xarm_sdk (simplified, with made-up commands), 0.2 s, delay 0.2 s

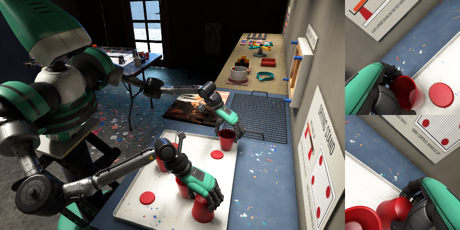R 646 -170 895, 1 2 -100, 100 1 1, 51, tips 15 14 125, 21 79 125, 4 80 126, -12 74 122, -28 77 109. L 683 170 892, -1 1 -100, -98 20 1, 64, tips 15 -6 125, 21 -86 126, 4 -85 125, -12 -86 122, -28 -92 108. Base. Camera 723 -619 1480, -29 80 -52, 95 31 -5
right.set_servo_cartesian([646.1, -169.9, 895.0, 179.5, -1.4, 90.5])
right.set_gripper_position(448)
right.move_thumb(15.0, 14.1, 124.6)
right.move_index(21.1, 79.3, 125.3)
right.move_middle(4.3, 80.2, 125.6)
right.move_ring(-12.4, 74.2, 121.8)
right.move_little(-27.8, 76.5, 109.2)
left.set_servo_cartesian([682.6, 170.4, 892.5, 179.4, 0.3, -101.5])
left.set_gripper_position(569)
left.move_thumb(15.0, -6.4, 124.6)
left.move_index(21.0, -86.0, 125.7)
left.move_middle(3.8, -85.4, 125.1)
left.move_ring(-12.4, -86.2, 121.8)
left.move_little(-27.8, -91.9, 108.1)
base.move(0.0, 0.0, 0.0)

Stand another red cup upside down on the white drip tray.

right.set_servo_cartesian([646.4, -169.8, 903.9, 179.4, -1.4, 90.5])
right.set_gripper_position(606)
right.move_thumb(15.0, 4.5, 124.6)
right.move_index(21.2, 88.6, 125.3)
right.move_middle(4.3, 88.2, 125.7)
right.move_ring(-12.4, 88.7, 121.8)
right.move_little(-26.9, 89.1, 109.2)
left.set_servo_cartesian([682.9, 170.5, 901.3, 179.3, 0.1, -101.2])
left.set_gripper_position(427)
left.move_thumb(15.4, -12.3, 124.6)
left.move_index(21.0, -83.9, 125.7)
left.move_middle(3.8, -83.4, 125.1)
left.move_ring(-12.4, -81.6, 121.8)
left.move_little(-27.8, -83.2, 108.8)
base.move(0.0, -0.1, 0.0)
